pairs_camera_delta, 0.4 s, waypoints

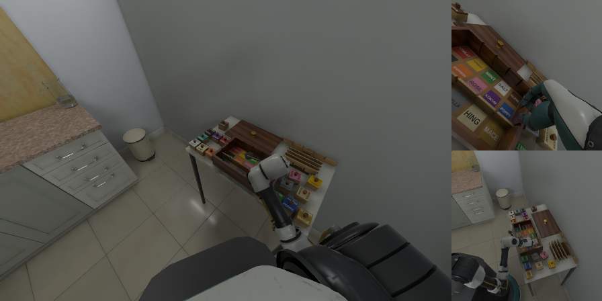R 217 95 705, 8 62 78, 51 -70 50, 14, tips 15 32 125, 24 61 126, 6 61 125, -10 40 66, -21 39 60. Base. Camera 699, 0 -68 -74

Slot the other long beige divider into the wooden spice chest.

position x=+126 y=-79 z=+52 rotation rx=+9.7 ry=+6.4 rz=-1.0 grip=+2 thumb thumb_x=+0 thumb_y=-1 thumb_z=+0 index index_x=+0 index_y=+2 index_z=+0 middle middle_x=+0 middle_y=+1 middle_z=+0 ring ring_x=+0 ring_y=+0 ring_z=+0 little little_x=+0 little_y=+0 little_z=+0
